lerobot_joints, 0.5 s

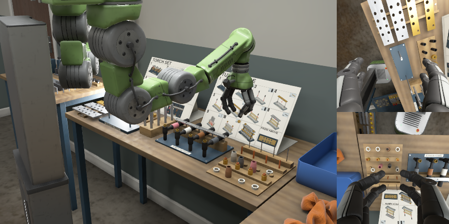R joints -8 8 76 32 113 156 14, 566 -130 1088, 0 0 -100, -29 96 0, 32, tips 18 -24 146, 18 24 146, -18 24 146, -18 -24 146. L joints 61 -6 85 36 116 153 -130, 303 588 1068, 0 0 -100, 100 -9 0, 126, tips 18 74 147, 18 -74 147, -18 -74 147, -18 74 147. Torso joints 804. Base. Camera -242 -1009 1529, 47 81 -35, 86 -51 0
{"right_j1.pos": -8.0, "right_j2.pos": 8.1, "right_j3.pos": 75.8, "right_j4.pos": 32.1, "right_j5.pos": 113.1, "right_j6.pos": 155.7, "right_j7.pos": 14.4, "right_grip.pos": 25, "right_thumb_x.pos": 18.4, "right_thumb_y.pos": -24.1, "right_thumb_z.pos": 146.4, "right_index_x.pos": 18.4, "right_index_y.pos": 23.6, "right_index_z.pos": 146.2, "right_middle_x.pos": -18.4, "right_middle_y.pos": 23.6, "right_middle_z.pos": 146.2, "right_ring_x.pos": -18.4, "right_ring_y.pos": -23.7, "right_ring_z.pos": 146.2, "left_j1.pos": 60.7, "left_j2.pos": -6.1, "left_j3.pos": 85.0, "left_j4.pos": 36.0, "left_j5.pos": 115.7, "left_j6.pos": 153.0, "left_j7.pos": -130.2, "left_grip.pos": 100, "left_thumb_x.pos": 18.4, "left_thumb_y.pos": 74.0, "left_thumb_z.pos": 146.6, "left_index_x.pos": 18.4, "left_index_y.pos": -74.1, "left_index_z.pos": 146.5, "left_middle_x.pos": -18.4, "left_middle_y.pos": -74.1, "left_middle_z.pos": 146.5, "left_ring_x.pos": -18.4, "left_ring_y.pos": 74.1, "left_ring_z.pos": 146.5, "t1.pos": 803.8, "forward.pos": 0.0, "left.pos": 0.0, "turn_left.pos": 0.0}

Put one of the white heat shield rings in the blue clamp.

{"right_j1.pos": -8.2, "right_j2.pos": 7.3, "right_j3.pos": 76.7, "right_j4.pos": 32.1, "right_j5.pos": 112.8, "right_j6.pos": 156.0, "right_j7.pos": 14.3, "right_grip.pos": 25, "right_thumb_x.pos": 18.4, "right_thumb_y.pos": -24.2, "right_thumb_z.pos": 146.3, "right_index_x.pos": 18.4, "right_index_y.pos": 24.0, "right_index_z.pos": 146.3, "right_middle_x.pos": -18.4, "right_middle_y.pos": 24.0, "right_middle_z.pos": 146.3, "right_ring_x.pos": -18.4, "right_ring_y.pos": -24.0, "right_ring_z.pos": 146.3, "left_j1.pos": 61.1, "left_j2.pos": -6.3, "left_j3.pos": 85.2, "left_j4.pos": 36.0, "left_j5.pos": 115.8, "left_j6.pos": 153.0, "left_j7.pos": -130.5, "left_grip.pos": 100, "left_thumb_x.pos": 18.4, "left_thumb_y.pos": 74.0, "left_thumb_z.pos": 146.6, "left_index_x.pos": 18.4, "left_index_y.pos": -74.1, "left_index_z.pos": 146.5, "left_middle_x.pos": -18.4, "left_middle_y.pos": -74.1, "left_middle_z.pos": 146.5, "left_ring_x.pos": -18.4, "left_ring_y.pos": 74.1, "left_ring_z.pos": 146.5, "t1.pos": 803.9, "forward.pos": 55.6, "left.pos": -23.7, "turn_left.pos": -2.0}
